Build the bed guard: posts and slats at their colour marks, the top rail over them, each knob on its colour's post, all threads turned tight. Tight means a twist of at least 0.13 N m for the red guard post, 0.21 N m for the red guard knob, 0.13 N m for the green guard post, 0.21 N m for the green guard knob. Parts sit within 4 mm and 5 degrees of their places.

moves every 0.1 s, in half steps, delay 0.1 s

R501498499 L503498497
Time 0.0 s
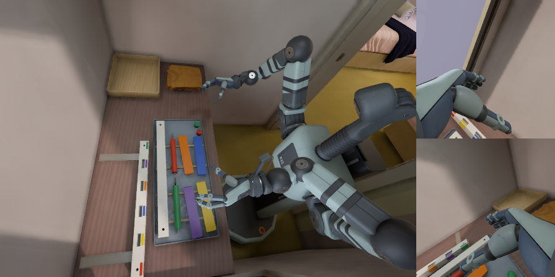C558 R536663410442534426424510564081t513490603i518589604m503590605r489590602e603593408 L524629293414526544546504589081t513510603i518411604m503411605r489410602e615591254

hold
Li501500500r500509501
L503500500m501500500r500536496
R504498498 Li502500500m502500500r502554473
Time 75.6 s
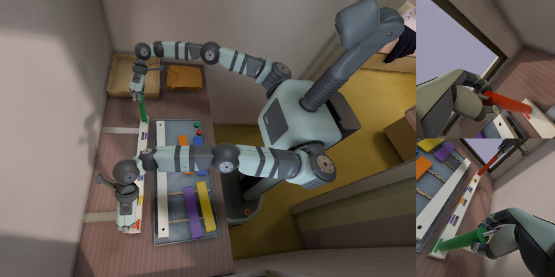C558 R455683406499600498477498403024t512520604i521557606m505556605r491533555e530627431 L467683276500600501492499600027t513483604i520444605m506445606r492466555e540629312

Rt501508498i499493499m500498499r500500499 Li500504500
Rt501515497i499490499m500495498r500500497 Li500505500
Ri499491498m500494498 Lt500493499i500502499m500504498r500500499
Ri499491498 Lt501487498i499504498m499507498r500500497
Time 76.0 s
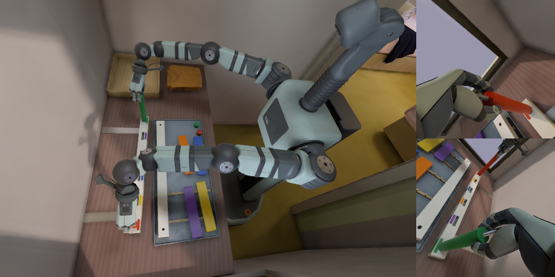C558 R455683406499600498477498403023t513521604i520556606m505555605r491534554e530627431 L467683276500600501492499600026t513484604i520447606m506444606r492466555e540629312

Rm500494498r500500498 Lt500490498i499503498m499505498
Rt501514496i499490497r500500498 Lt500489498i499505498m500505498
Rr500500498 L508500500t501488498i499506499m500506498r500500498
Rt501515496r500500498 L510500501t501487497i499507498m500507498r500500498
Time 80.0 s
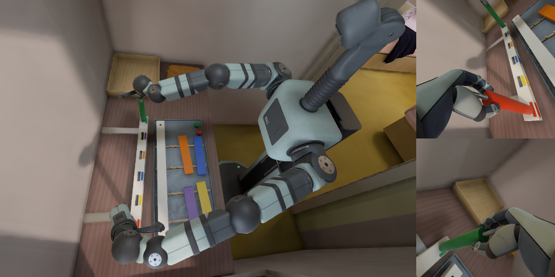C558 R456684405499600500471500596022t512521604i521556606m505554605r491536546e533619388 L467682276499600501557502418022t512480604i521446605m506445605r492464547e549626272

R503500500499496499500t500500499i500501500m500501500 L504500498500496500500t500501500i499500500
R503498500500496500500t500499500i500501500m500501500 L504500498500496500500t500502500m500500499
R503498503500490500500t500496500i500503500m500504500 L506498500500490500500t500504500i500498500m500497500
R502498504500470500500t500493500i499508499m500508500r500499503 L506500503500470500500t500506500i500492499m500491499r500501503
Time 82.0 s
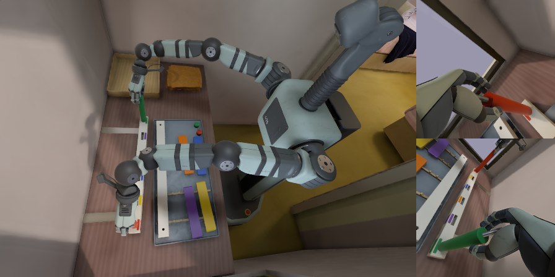C558 R455683405499600498475498403038t512514604i520565605m506565605r491533555e530625432 L467683276500600501496499600039t513486604i520435605m505435605r492466555e540629312

hold
hold
hold
Rt500501500i500498500m500498500 Lt500499500i500501500m500502500
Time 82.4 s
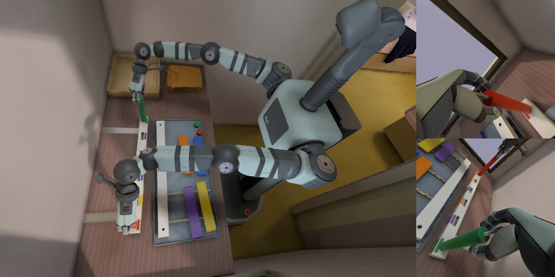C558 R455683406499600498477498403038t512514604i520565605m506565605r491533555e530628431 L467683276500600501493499600038t513486604i520435605m505435605r492466555e540630312

Rt500505500i500495500m500495500 Lt500495500i500504500m500505500
Ri500495500
Rt500504500i500495500m500495500 Li500504500m500505500
Rt500504500i500495500m500495500 L508498500t500497500i500504500m500505500
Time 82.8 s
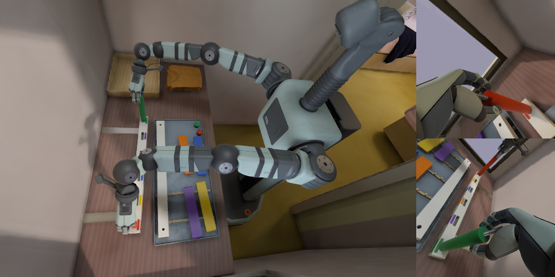C558 R455683406500600498477498403031t513518604i520561605m506561605r491533555e530628431 L467683276500600501494499600032t513483604i520438605m505439605r492466555e540630312

Ri500495500m500495500 Lt500497500i500504500m500505500
Rt500503500i500499500m500495500 Lt500501500i500504500m500505500
Rt500501500i500498500m500499500 Li500504500m500501500
Rt501508498i499495498m500497498 Li500504500
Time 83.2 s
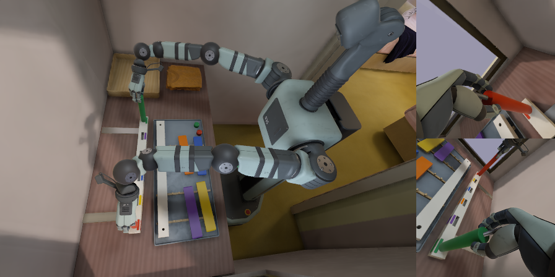C558 R455683405499600498477498403025t513520605i520558606m506556606r491533555e530628431 L467683276500600501494499600026t513482604i520444605m505444606r492466555e540630312

Rt501515496i499491498m499493497r500500498 Li500504500
Rt502520494i499490497m499491496 Li500502500m500499500
Rt501518494r500500497 Lt500493499m500504499r500500499
Rt502519494i498489497m500491497 Lt501488498i499504499m500506498r500500497
Rr500500498 Lt500491499i499503499
Rr500500498 Lt500490498i499504498
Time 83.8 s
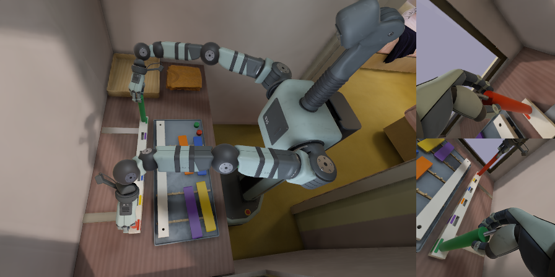C558 R455683406500600498477498403021t513522604i520556605m505556605r491533552e530628431 L467683276500600501494499600023t513481604i520446605m506445605r492466554e540630312

Rr500500498 L508500500t500489498i499506498m499506498r500500498
Lt501488497r500500498
Rr500501498 Lt501486496i499507498m499508497r500500498
L510500501t501486497m500508497r500500498
Li499508498r500500498
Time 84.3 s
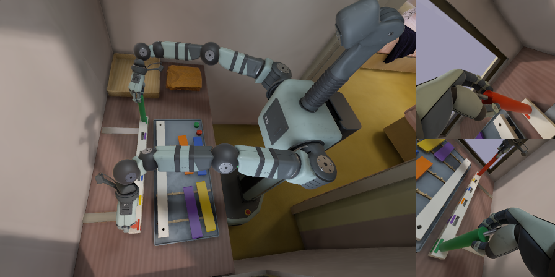C558 R455683406500600498477498403021t513522604i520557605m505556605r491534549e530628431 L467683276500600501494499600022t513480604i520446605m505445605r492466551e540630312

R507498498501504501500 L508498500500504500500t500485496m500509497r500500498
R506498497501522501500t501518495r500501499 L507500498501522501500t500483495i499509497r500499498
R507496495500542500500 L508500497500542500500t500481495i499510497m500510496
R507496495499562499500 L510500495499560499500
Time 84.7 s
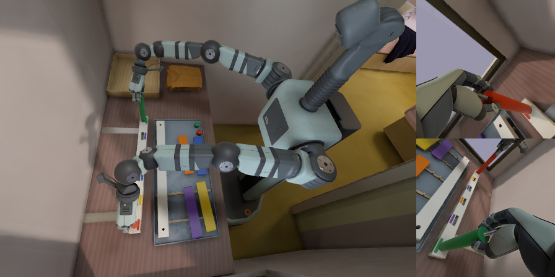C558 R455683405499600499471498404021t513522604i520556605m505555605r491535548e531624432 L467683276499600502500498600021t513480604i520446605m505445605r492466548e540627313

R506498497500572500500 L508500497499572499500r499499499
R506498497500580500500 L507500498500580500500
R506498497500592500500e523428467 L506500500501592501500e534422425
R503498497500604500500t502520494r500501499 L506500500501604501500
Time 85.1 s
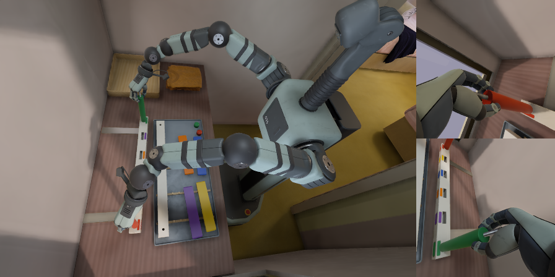C558 R455683405500600498429498429021t512522604i520556605m505555605r491535548e535603429 L467683276500600500547500588021t513480604i521447605m506446605r491465547e544605305

R503498497501606499500 L506500500501608501500
R503500497501608499500 L504500498500608500500
R501500499501608501500 L501500499500608500500
R501500499501608501500 L501500499500610500500
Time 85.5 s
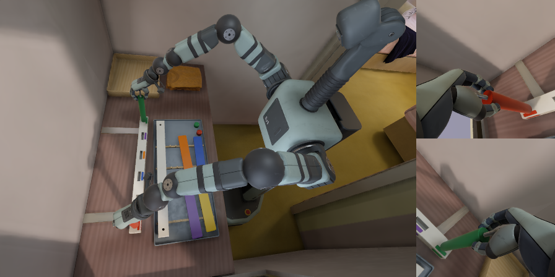C558 R456683405500600499400500497021t511522604i520556605m505555605r491536547e538593417 L467683277500600500595500532021t513479604i521447605m506445605r491464547e552594289

R501500499500608500500 L504500498501610501500
R503498500500604500500 L504500498501604501500
R504498501500586500500 L504500498500586500500
R504500501500562500500 L506500497500562500500t502481494r500499500
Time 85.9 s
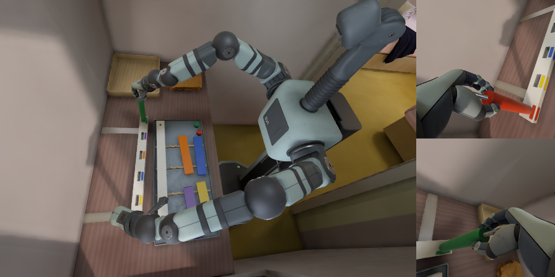C558 R455684405499600499426500567021t511522604i520556605m505555605r491536547e536600400 L467682277500600501590501457021t512480604i520447605m506445605r491464547e552603276

R504498501499532499500t504519494 L507500498500534500500
R504498501500510500500
hold
hold
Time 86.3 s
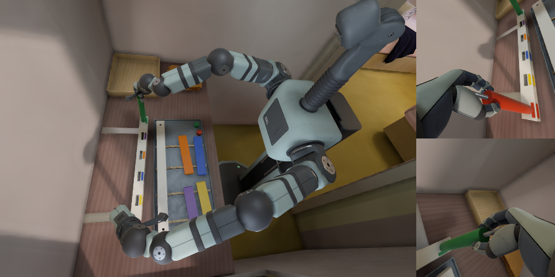C558 R456684405500600499448500585021t512522604i520556605m505555605r491536547e534608394 L467682276500600501574501432021t513479604i521447605m506445605r491464547e551613272

L504500498
hold
R503498503
R502498504
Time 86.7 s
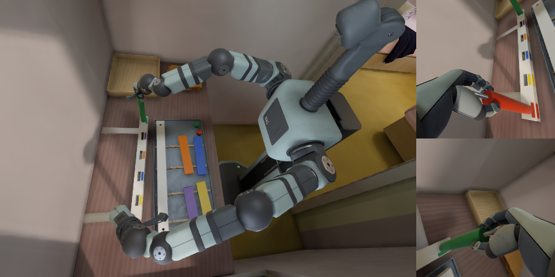C558 R456684405499600500447500585021t512522604i520556605m505555605r491536547e534608394 L467682276500600501574501432021t513479604i521446605m506445605r491464547e551614272

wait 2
R502498504t502510498i499495499m500496499 L504498498499498501500t500491498i499505499m499506498
R502498504500498500500t500501500i500501500m500500501 L504498498499496501500t500501500i500501500m500501500
R500498506500496500500t500499500m500501500 L506498497499496499500i500499500m500499500
Ri500501500 L506498497499496499500t500501500
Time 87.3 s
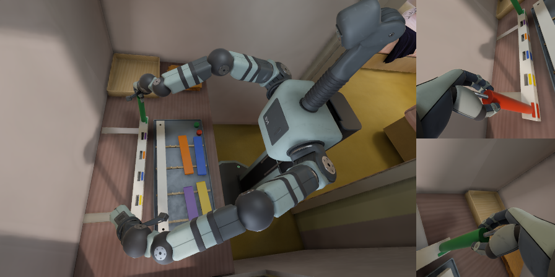C558 R455684405500600500447500585023t512520605i520556605m505555606r491536547e534608394 L467682276499600501574502433022t513480604i521445606m505444606r491464547e551613272

R502498504500496500500i500501500m500502499 L504498498500496500500t500501500
R502498504500492500500t501501500i500502500m500502500 L504498498500492500500t500502500i499500499m500500499
R502498504500476500500t501498499i500505500m500506500 L503498500500476500500t500505500i499496499m500496499
R503498503500456500500t501496499i500507500m500507500r500499504 L504498501500454500500t500506500i499492499m500492499r500501504
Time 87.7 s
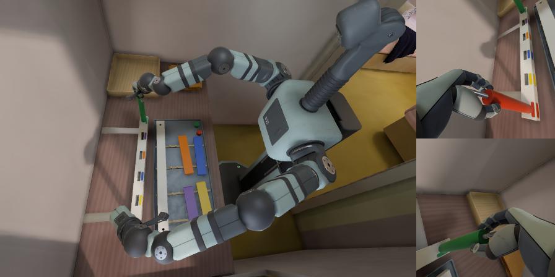C558 R455684406500600500444500583028t511517605i520557605m505557605r491536547e534607395 L467682276499600501576501435026t513481604i521443606m506442606r491464547e551612272

R504498504499428501500t501496499 L503496503500428500500t500504500i499492500
R504498504497404500500r500499504 L504496504499406499500i499495500m500497500r500501504
R504498501497394500500t500500501r500499504 L504496504499396499500i500499500r500501504
R503500503499394501500r500499504 L503496503500396500500i500501500r501501504
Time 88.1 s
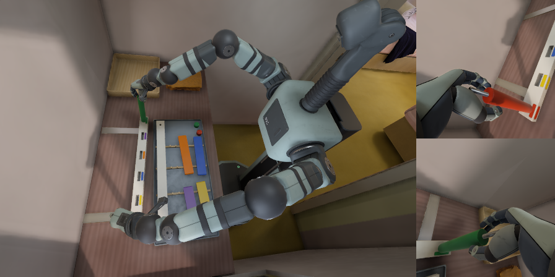C558 R455683406500600499412500547039t513513604i520564605m505564605r491535550e537596406 L467683276500600501598500478039t513486604i520434605m506435605r491465551e553599279

R501500499500394500500r500499504 L499498501500396500500
R501500499500394500500t500501500 L500500500499396499500r500501502
R501500499500392500500 L500500500499394499500
R501500501499394501500 L503500500500396500500
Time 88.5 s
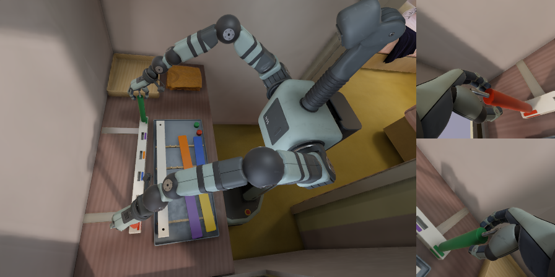C558 R455683405499600499404499473038t513514605i520564605m505564605r491534555e538594422 L468682276500600501586499551038t513486604i520435605m506436605r492466555e550595293

R501498501500400500500 L503500500500400500500
R504500498500406500500e472610536 L506502497500406500500e460614575
R504500498500416500500 L504502498500418500500e470632562
R504498501501430501500e479630494 L501498501501432501500
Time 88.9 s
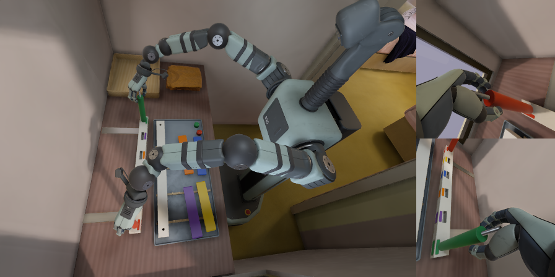C558 R454683405500600499446499416038t513514605i520564605m505564605r491534555e533610432 L468683275500600501530499595038t513486604i520435605m506436605r491466555e542611308

R507498504501456501500 L505498507500456500500
R510496498500480500500
hold
R511496497500500500500
